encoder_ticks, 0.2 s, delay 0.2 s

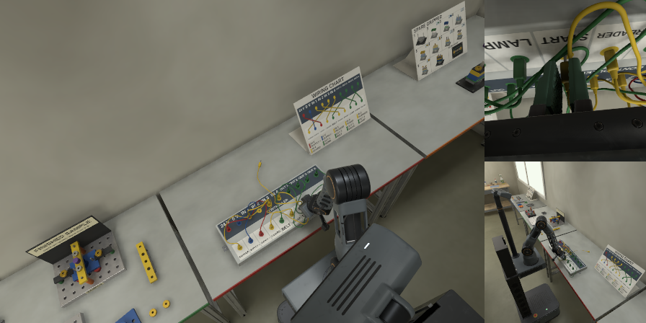R joints 24 25 142 130 19 -159, 401 -102 78, 48 6 -88, -11 99 1, 12. Torso joints 581. Base. Camera -36 319 1287, 55 -22 -81, -54 -83 -13
2323,2335,3664,3528,2264,239,12,581,0,0,2048

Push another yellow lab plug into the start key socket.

2322,2378,3655,3593,2288,171,0,581,0,0,2048
